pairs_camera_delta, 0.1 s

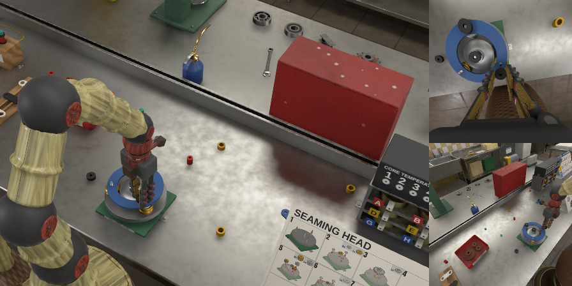R -208 149 1657, -6 68 73, 78 49 -39, 27. Base. Camera 1467, 5 -68 -73

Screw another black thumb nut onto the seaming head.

position x=+2 y=-1 z=+2 grip=-8 | base forward=+0 left=+0 turn_left=+0.0
